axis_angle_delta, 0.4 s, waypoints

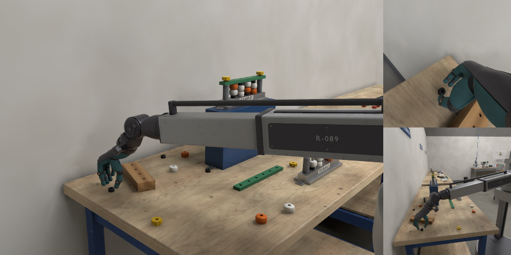R 900 -95 30, 0 0 -100, 100 -9 0, 32, tips 15 24 122, 21 71 123, 4 71 123, -12 72 119, -27 73 108. Base. Camera 209 807 526, 39 -88 -27, -91 -41 0

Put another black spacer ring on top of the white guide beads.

position: -0.1 0.0 -1.7; gripper: 1.7; thumb: 0.0 0.7 0.0; index: 0.0 -0.9 0.0; middle: 0.0 -0.7 0.0; ring: 0.0 -0.7 0.0; little: 0.0 -1.1 0.0
base: 0.0 0.0 0.0
